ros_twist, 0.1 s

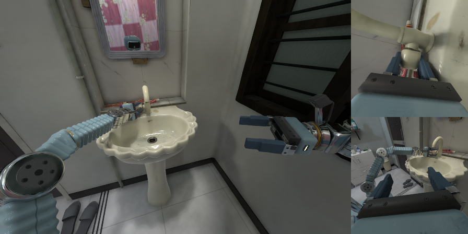R 262 -298 974, 55 83 -11, 83 -55 4, 94. L 790 4 842, 85 -48 -20, -24 -3 -97, 45. Camera 59 -27 1178, 83 -24 -51, -28 -96 0

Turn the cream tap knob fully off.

right_twist: {linear: {x: 0.000, y: 0.000, z: 0.000}, angular: {x: 0.00, y: 0.00, z: 0.00}}
right_gripper: {position: 0.094}
left_twist: {linear: {x: 0.000, y: 0.000, z: 0.000}, angular: {x: 0.00, y: 0.00, z: 0.00}}
left_gripper: {position: 0.036}
